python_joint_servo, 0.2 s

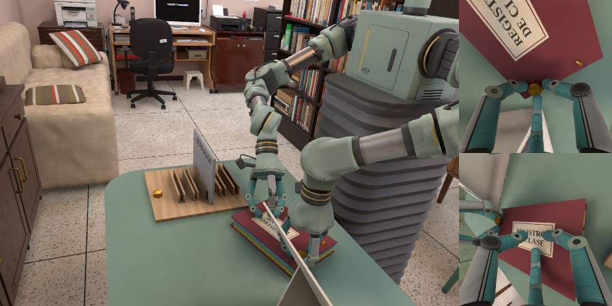R joints 63 6 -88 80 -130 49 -13, 503 194 52, 17 65 -74, -18 -72 -67, 30, tips 0 -23 146, 20 11 147, -19 11 147. L joints 91 51 -120 94 -111 71 -140, 488 340 46, 0 -1 -100, -96 -27 0, 26, tips 0 21 145, 15 -15 145, -19 -7 145. Torso joints 430. Base. Camera 850 802 567, -31 -83 -46, -95 32 7
right.servo_j([1.094, 0.097, -1.537, 1.404, -2.264, 0.861, -0.231])
right.gripper.move(0.030)
right.move_thumb(0.000, -0.023, 0.146)
right.move_index(0.020, 0.011, 0.147)
right.move_middle(-0.019, 0.011, 0.147)
left.servo_j([1.582, 0.893, -2.098, 1.648, -1.946, 1.233, -2.442])
left.gripper.move(0.026)
left.move_thumb(0.000, 0.021, 0.145)
left.move_index(0.015, -0.015, 0.145)
left.move_middle(-0.019, -0.007, 0.145)
torso.move(0.430)
base.move(0.000, 0.000, 0.000)

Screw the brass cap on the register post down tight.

right.servo_j([1.088, 0.094, -1.542, 1.394, -2.267, 0.859, -0.232])
right.gripper.move(0.041)
right.move_index(0.022, 0.016, 0.148)
right.move_middle(-0.025, 0.023, 0.150)
left.servo_j([1.610, 0.905, -2.086, 1.667, -1.945, 1.272, -2.348])
left.move_thumb(0.000, 0.022, 0.145)
left.move_middle(-0.018, -0.007, 0.145)
